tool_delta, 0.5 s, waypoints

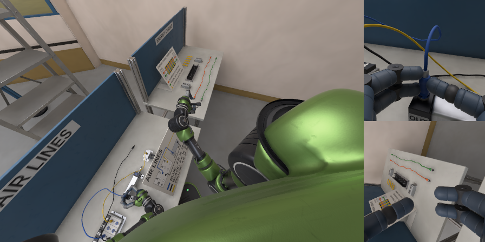R 65 549 501, 42 57 70, 17 71 -68, 24, tips 0 -21 129, 12 20 130, -12 20 131. L -364 878 22, -100 6 7, 7 4 100, 4, tips 0 11 126, 12 -10 130, -12 -11 131. Base. Camera 949, 0 84 55, 100 0 0

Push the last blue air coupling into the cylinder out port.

R499500500500500500501t500500500i500500500m500500500 L501500496500500500513t500508503i500492500m500493500 B500500500
